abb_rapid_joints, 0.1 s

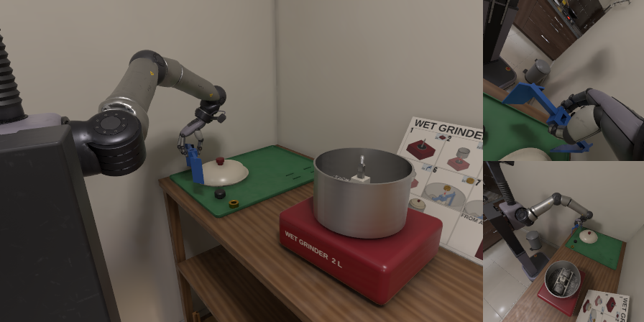R joints 118 15 -43 66 58 -92 -147, 478 -359 151, 0 1 -100, 4 100 1, 25, tips 13 21 104, 18 58 106, 4 59 105, -11 53 103. Torso joints 821. Base. Camera -568 -209 532, 89 -27 -38, -31 -95 -6
MoveAbsJ [117.7,14.9,-43.2,66.1,58.4,-91.8,-147.3], vmax, fine, tool0;
g_MoveTo 24.8;
Set_thumb [12.6,21.1,104.3];
Set_index [17.8,58.1,105.5];
Set_middle [3.8,58.8,105.3];
Set_ring [-10.7,53.3,102.5];
Set_torso [820.7];
Set_base [0.0,0.0,0.0];

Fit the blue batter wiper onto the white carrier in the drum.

MoveAbsJ [126.6,14.0,-49.3,80.7,62.6,-86.2,-142.8], vmax, fine, tool0;
g_MoveTo 10.3;
Set_thumb [13.6,30.1,102.3];
Set_index [17.8,50.1,103.5];
Set_middle [3.8,54.8,104.3];
Set_ring [-10.6,52.9,102.4];
Set_base [0.2,-0.2,0.0];
